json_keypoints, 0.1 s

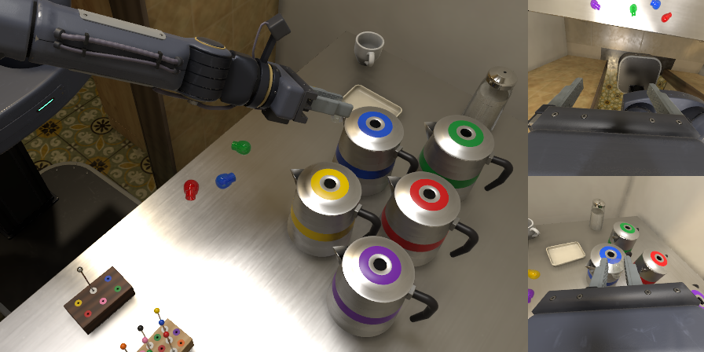R 657 280 996, 64 65 -41, 77 -53 36, 26. L 336 291 1141, 0 0 -100, 0 -100 0, 110. Camera 873 -232 1549, -33 49 -81, 80 60 3
{"right": {"points": [579.4, 202.3, 1045.6, 638.8, 292.3, 987.9, 674.3, 267.5, 1004.6]}, "left": {"points": [335.5, 291.0, 1260.8, 335.8, 225.9, 1140.9, 335.7, 355.9, 1140.8]}}

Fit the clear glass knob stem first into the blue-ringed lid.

{"right": {"points": [583.6, 226.6, 1037.9, 665.2, 303.1, 993.2, 678.6, 288.9, 997.8]}, "left": {"points": [335.6, 290.9, 1260.8, 335.8, 225.8, 1140.8, 335.8, 355.8, 1140.8]}}
